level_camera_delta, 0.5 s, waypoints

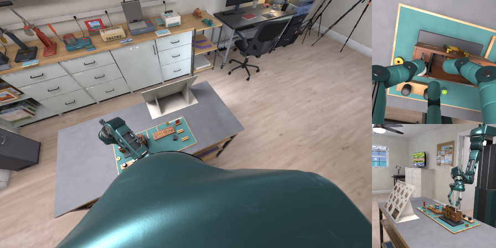R -397 698 285, -9 98 16, 98 6 17, 29, tips 0 -23 152, 19 11 152, -20 11 152. Base. Camera 858, 0 87 50, 100 0 0

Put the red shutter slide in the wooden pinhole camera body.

R583484588541508532489t500506499i495497498m506497498 B500500500
